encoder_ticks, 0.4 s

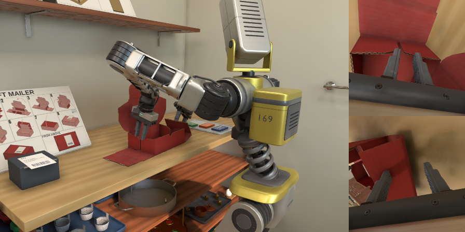R joints 86 51 -97 75 129 -70 8, 505 -215 918, -6 62 -78, 7 -78 -63, 62. L joints 117 24 -126 105 -86 59 -9, 466 101 935, 24 2 -97, 97 9 24, 25. Torso joints 398. Base. Camera -361 889 1274, 62 -76 -21, -77 -63 3
3023,2629,942,2901,3519,1253,2139,62,3376,2321,615,3244,1070,2718,1948,25,398,0,0,2048

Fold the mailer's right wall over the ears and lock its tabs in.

3034,2598,936,2965,3526,1315,2212,58,3354,2317,607,3231,1073,2710,1938,27,399,0,0,2048
